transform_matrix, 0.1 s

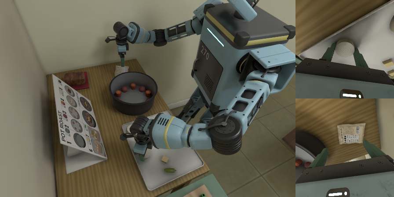R 517 -300 129, 0 0 -100, 0 -100 0, 110. L 469 324 19, -13 7 -99, -48 -88 0, 56. Base. Camera 591 693 808, -19 -66 -72, -98 19 8
right matrix: 1.000 0.000 -0.001 0.517 0.000 -1.000 0.000 -0.300 -0.001 0.000 -1.000 0.129; gripper: 0.110
left matrix: 0.869 -0.477 -0.129 0.469 -0.472 -0.879 0.070 0.324 -0.147 0.000 -0.989 0.019; gripper: 0.056
base: 0.000 0.000 0.000

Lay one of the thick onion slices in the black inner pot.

right matrix: 1.000 0.000 0.000 0.517 0.000 -1.000 0.000 -0.300 0.000 0.000 -1.000 0.129
left matrix: 0.869 -0.477 -0.129 0.469 -0.472 -0.879 0.070 0.324 -0.147 0.000 -0.989 0.029; gripper: 0.055
